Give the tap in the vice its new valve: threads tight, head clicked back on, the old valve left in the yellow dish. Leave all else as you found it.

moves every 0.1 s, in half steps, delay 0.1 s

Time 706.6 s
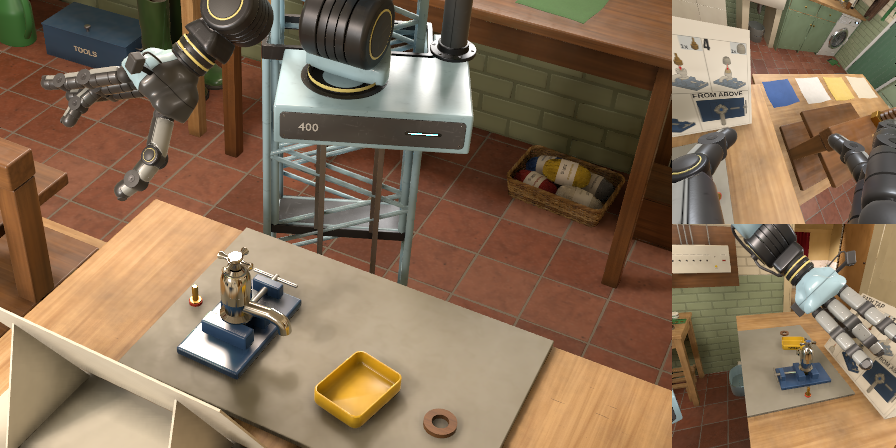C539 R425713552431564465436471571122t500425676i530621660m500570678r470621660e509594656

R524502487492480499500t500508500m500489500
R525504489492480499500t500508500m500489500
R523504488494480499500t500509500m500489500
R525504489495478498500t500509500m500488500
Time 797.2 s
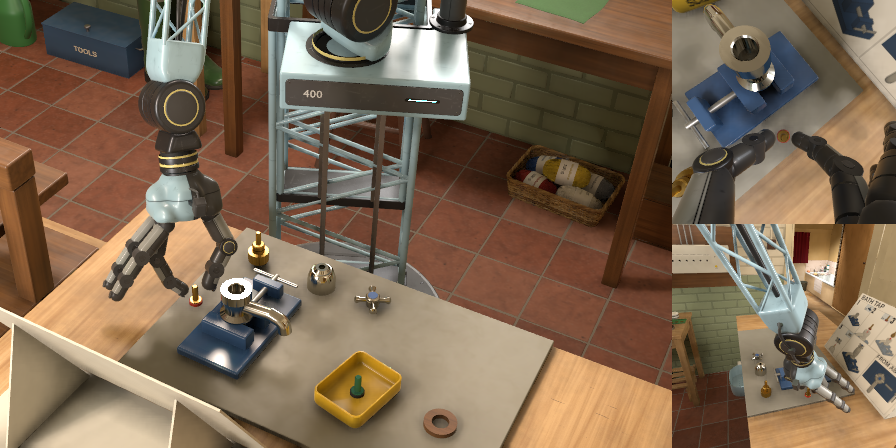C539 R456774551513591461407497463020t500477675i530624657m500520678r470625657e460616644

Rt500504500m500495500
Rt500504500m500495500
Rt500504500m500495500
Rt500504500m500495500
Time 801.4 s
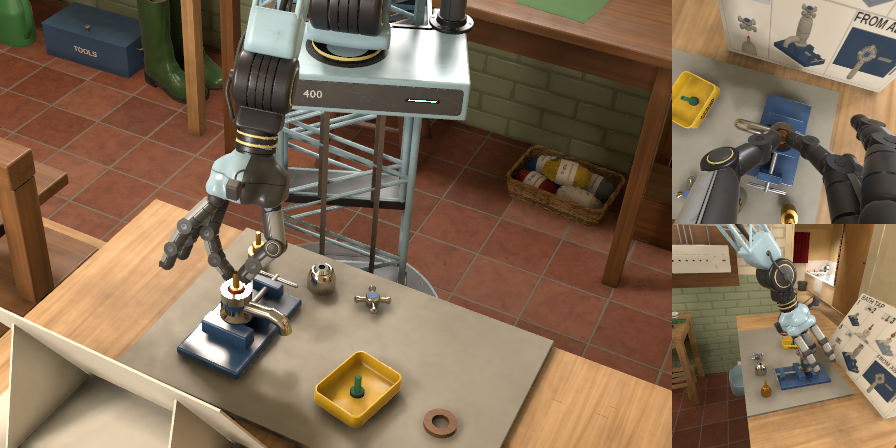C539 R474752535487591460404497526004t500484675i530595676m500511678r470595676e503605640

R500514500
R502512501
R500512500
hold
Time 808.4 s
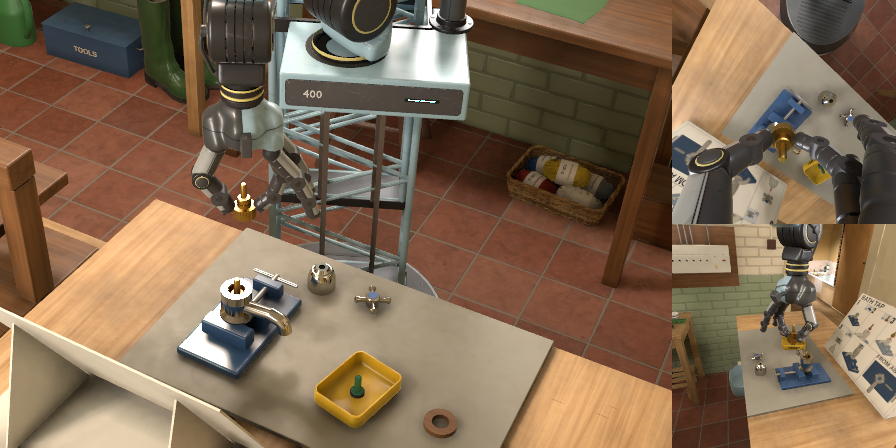C539 R476733549500600501597500525026t500473675i530597675m500523677r470597675e473607651

R493516438498402499500
R492534444497404501500
R495550458497408501500i500498501r500498501
R500552476498422499500
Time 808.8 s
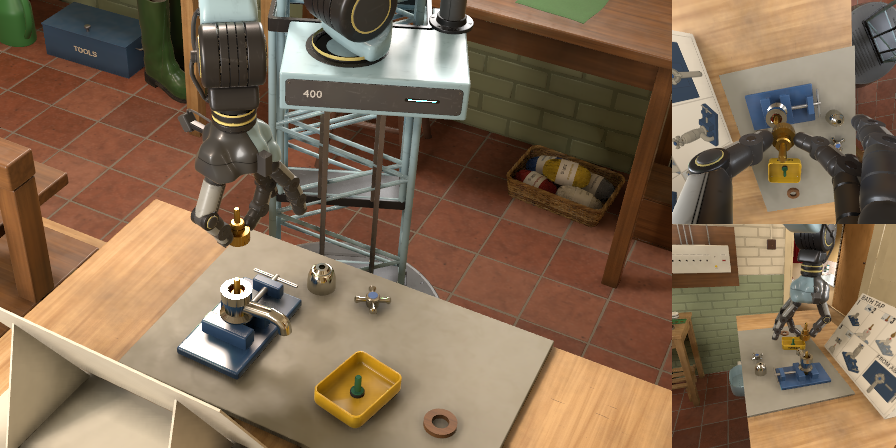C539 R474735537500600501559499581026t500473675i530596676m500523677r470596676e460617641

R500544491500442500500
R499530497499466502500
R499518502497484501500
R502510501
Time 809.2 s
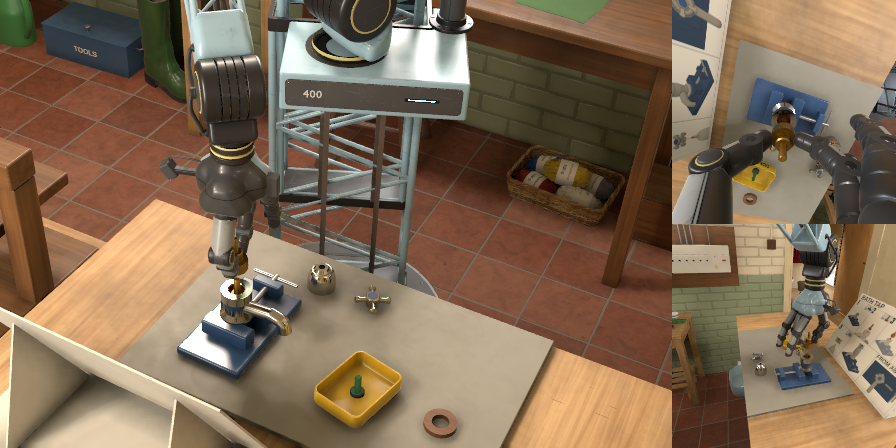C539 R474745534500600501520499598026t500473675i530595676m500523677r470595677e452625636

R499508502
hold
hold
hold
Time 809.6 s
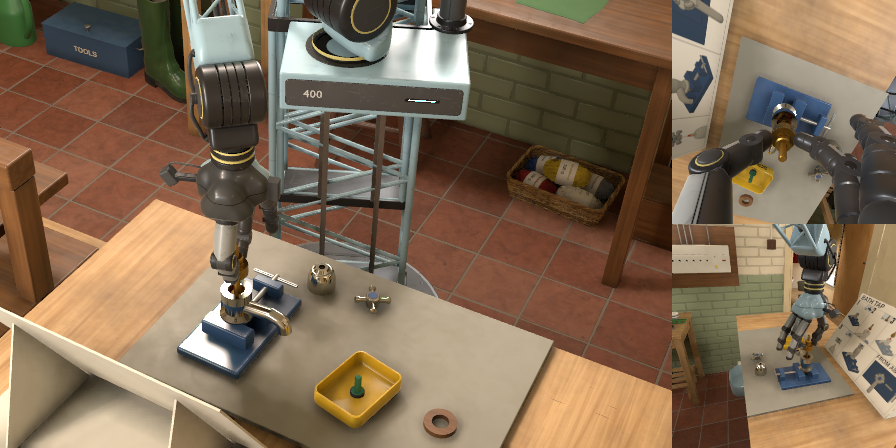C539 R474747534500600500518500598026t500473675i530595677m500523677r470595677e451625635

hold
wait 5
R500502500
R499504502
R499510502
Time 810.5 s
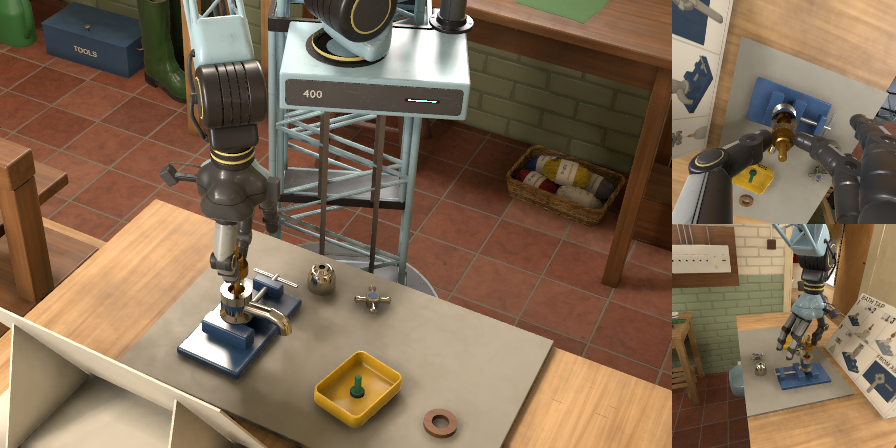C539 R474747534500600500518500598026t500473675i530595677m500523677r470595677e451625635

R499514502
R500518500
R500518500
R500516500
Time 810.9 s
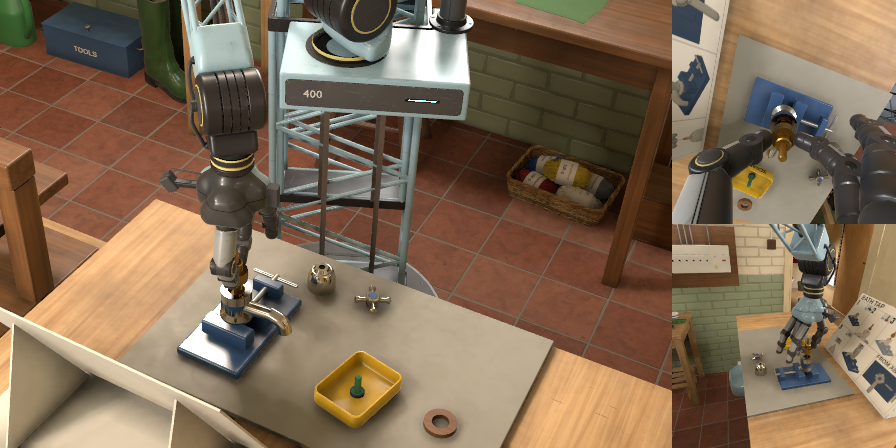C539 R474750534500600500518500598026t500473675i530595677m500523677r470595677e451626635

R502514501
R502512501
R500510500
R500508500
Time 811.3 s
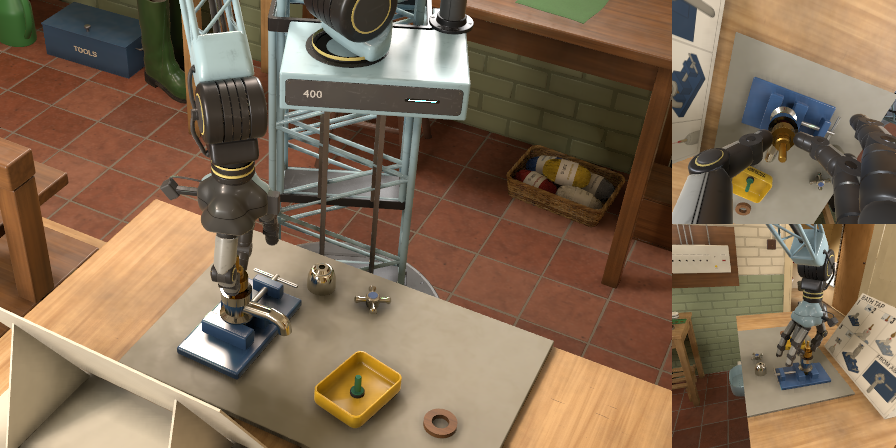C539 R474753534500600500518500598025t500474674i530595677m500523677r470595677e450627633

R500508500502504501500e494508495
R500508500503526499500
R500508500503552499500
R500508500501578498500
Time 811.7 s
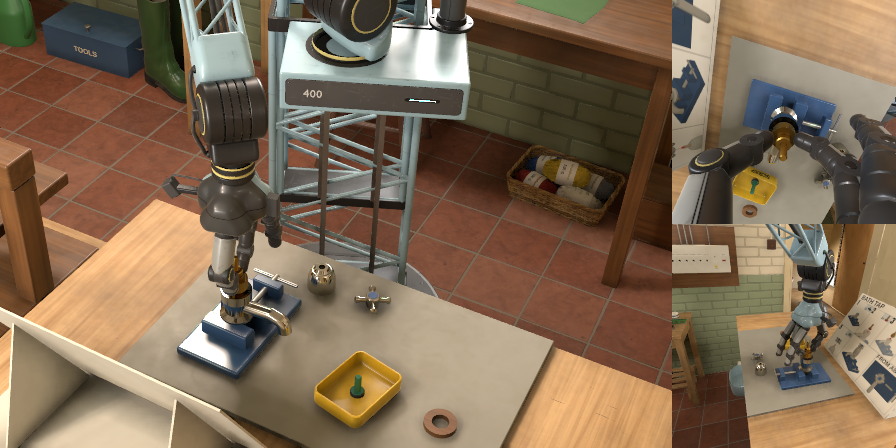C539 R474753534500600499528501596025t500474674i530595677m500523677r470595677e450627633

R500508500502594501500
R500508500503602499500
R500508500503602499500
R500508500501602498500
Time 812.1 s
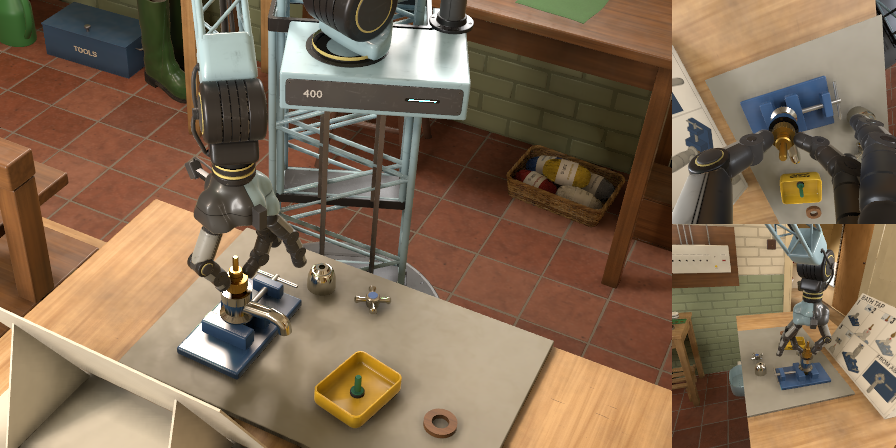C539 R474753534500600500580500560025t500474674i530595677m500523677r470595677e459623632

R500508500501604498500
R500508500501604498500
R500508500501604498500
R500508500501604498500
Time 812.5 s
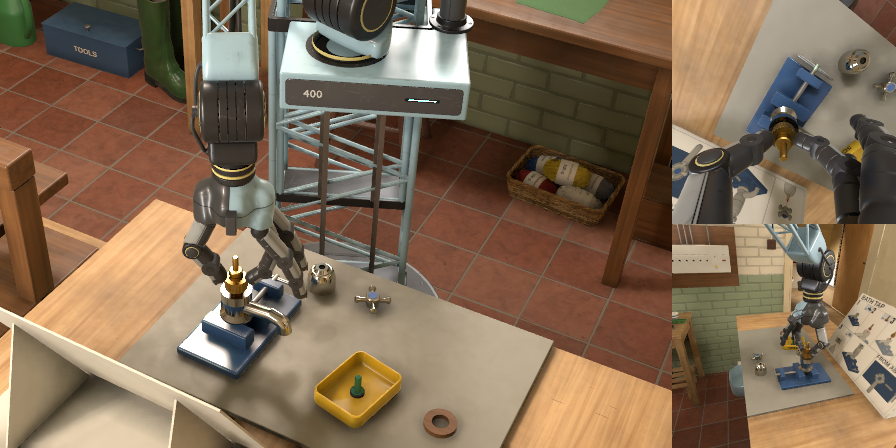C539 R474753534500600499600500493025t500475674i530595677m500523677r470595677e468619630

R500506500501604498500
R500506500501604498500e532494488
R500508500501602498500
R500508500501602498500
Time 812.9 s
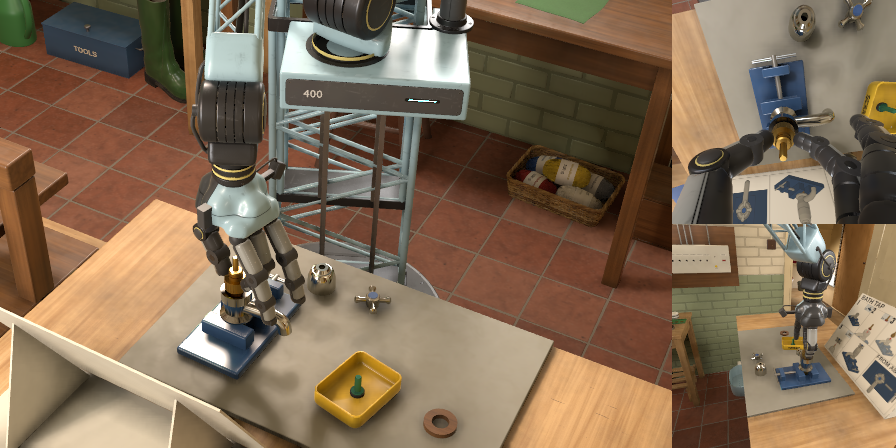C539 R474753534500600500571500429025t500475674i530595677m500523677r470595677e476617628

R500506500500604500500
R500506500500604500500
R502506501498604499500
R502508501498602499500
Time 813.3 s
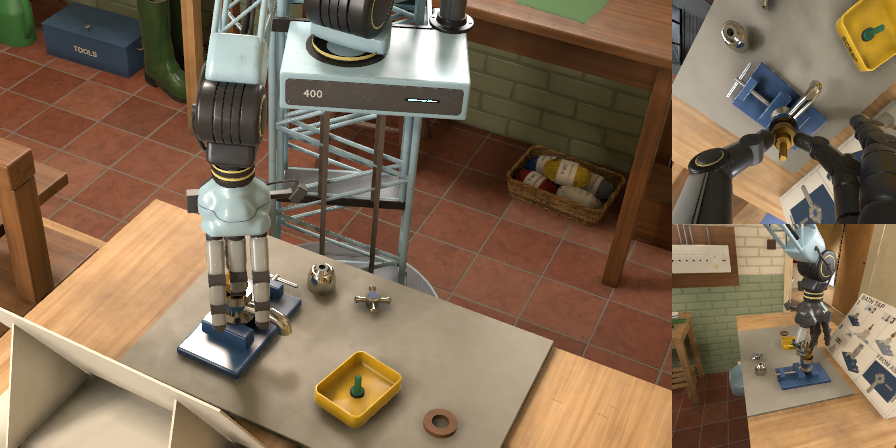C539 R474753534500600501508501400025t500475674i530595677m500523677r470595677e484615626

R502508501498602499500
R502506501500604500500
R502506501500604500500
R502506501500604500500
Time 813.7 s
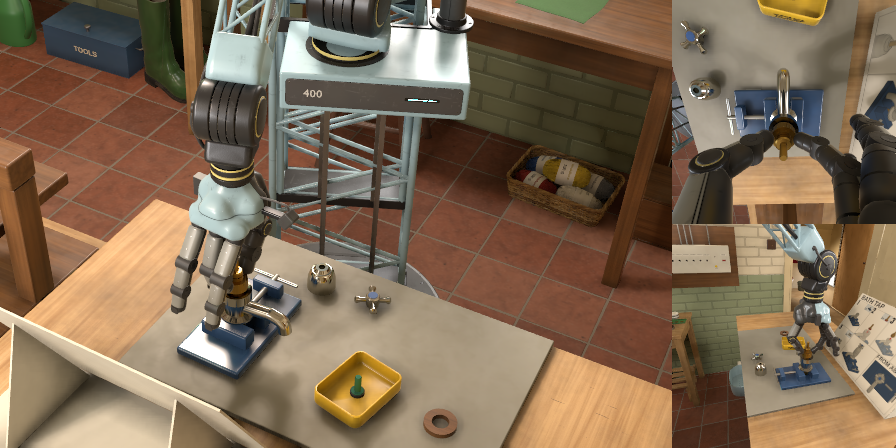C539 R474753534500600501441500420025t500475674i530595677m500523677r470595677e491614625

R502506501500602500500e530502492
R502506501499602502500
R502506501499604502500
R502506501499604502500
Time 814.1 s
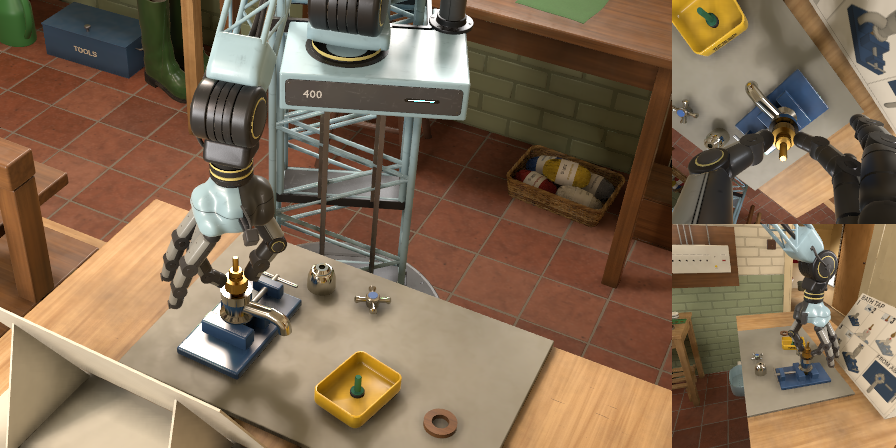C539 R474753534500600500403500477025t500475674i530595677m500523677r470595677e498615623

R502506501500604500500
R503506499500604500500
R503506499500604500500
R503506499502602501500
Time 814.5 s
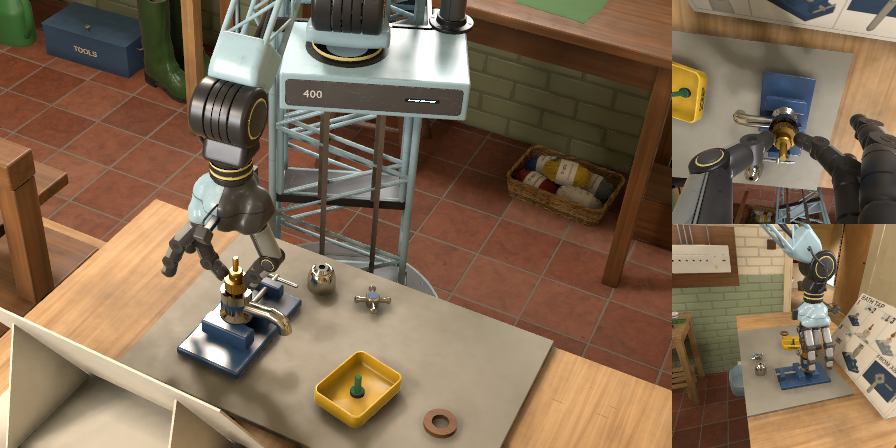C539 R474753534501600500416501555025t500475674i530595677m500523677r470595677e507615621

R503506499502602501500t500529488
R501506498502602501500e535508485
R501506498501604503500
R500506500502604501500
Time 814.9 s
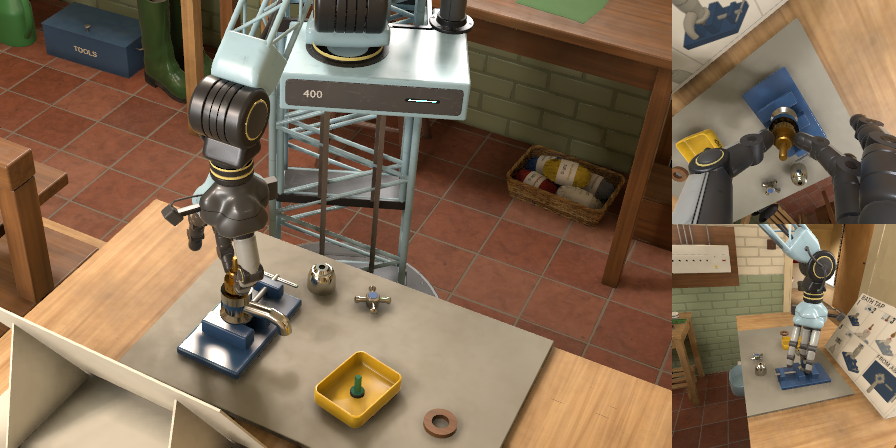C539 R474753534501600500464501593025t500475674i530595677m500523677r470595677e512616619

R501506498502604501500
R500508500500596500500
R500508500502582501500e555522476
R500506500502556501500t500528488m500456476e555524476
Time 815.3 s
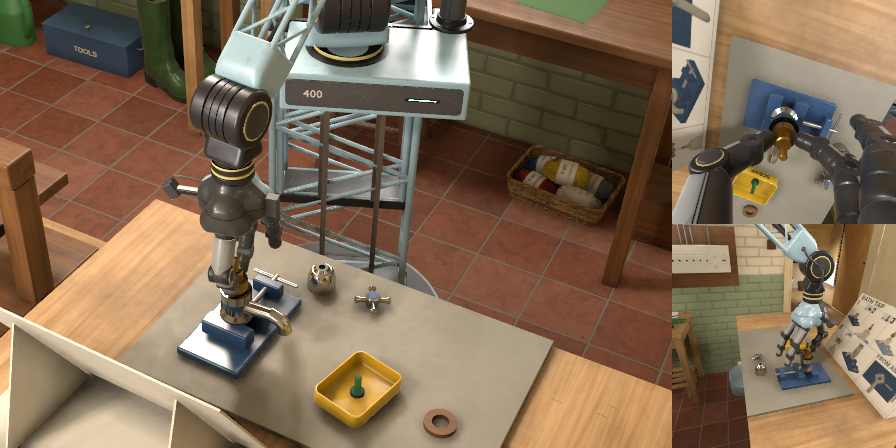C539 R474753534500600499531501595025t500475674i530595677m500523677r470595677e520618617

R501506498502528501500
hold
hold
R500508500503498499500t500521492m500465484e507508490
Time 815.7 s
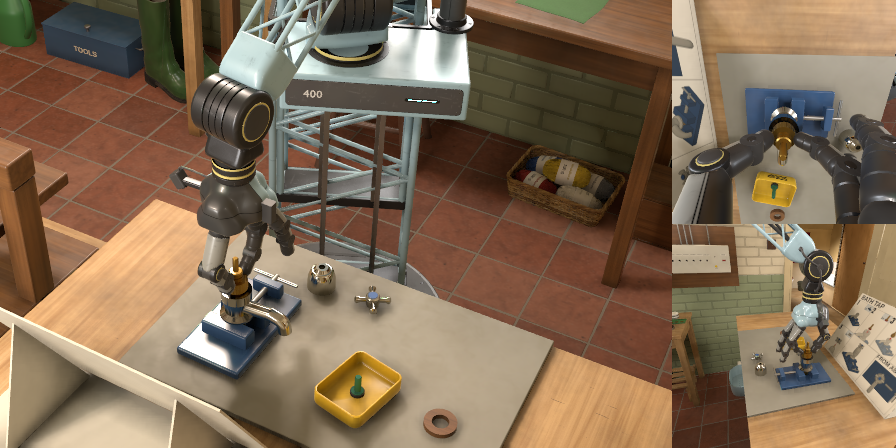C539 R474753534500600499548501588025t500475674i530595677m500523677r470595677e527620615

Rt500507498m500487496e511510490
Rt500499500m500500501
R500506500500494500500m500500499e508506493
R500506500500476500500t500499500m500500499e502504495
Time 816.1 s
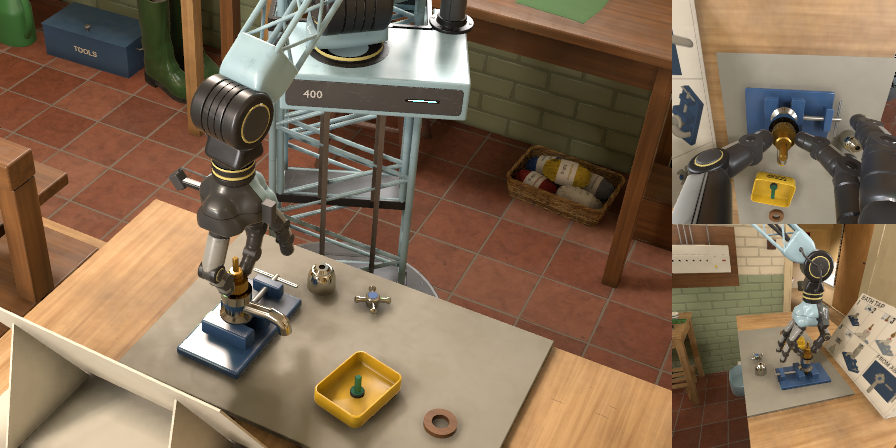C539 R474753534500600500547500588028t500473674i530595677m500525678r470595677e528621614

R500506500500452500500m500500499
R500504500500426500500t500498500m500501500
R500500500500408500500t500494500i500510495m500507500r500510495
R500500500500400500500t500492501i500517491m500508501r500517491
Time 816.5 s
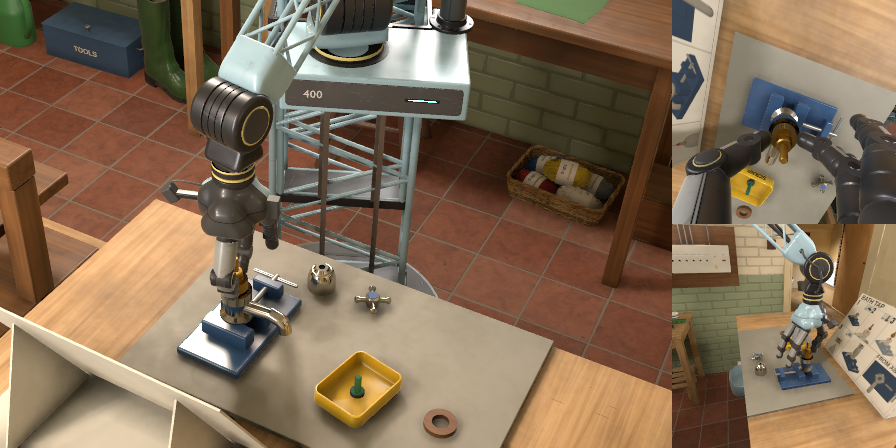C539 R474754534500600500510500599033t500471675i530595676m500527677r470595677e526620614

R500500500500398500500i500517490m500506501r500523486
R500500500500398500500t500497501i500516489r500519487
R500498500500398500500i500514490r500512491
R500498500500398500500i500511491r500507494
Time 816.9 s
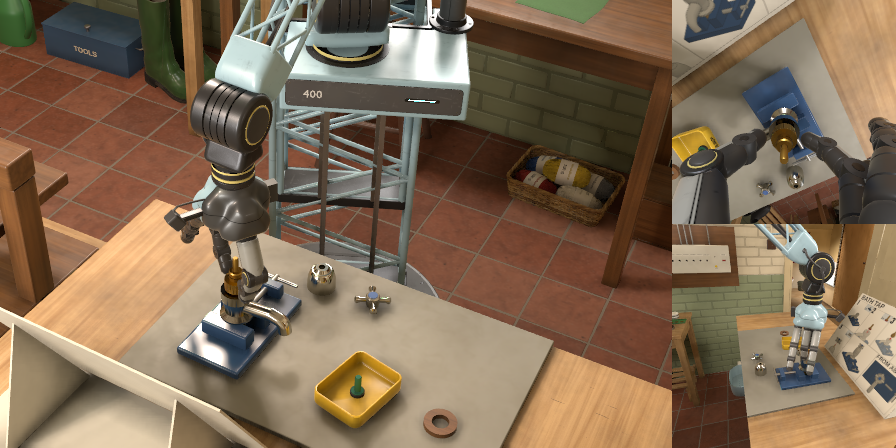C539 R474754534500600500443500582046t500464675i530615665m500533678r470619662e518618617

R500500500500398500500i500507494m500499500r500504496
R500500500500400500500
R502500501500400500500i500502498r500504496
R500500500500400500500
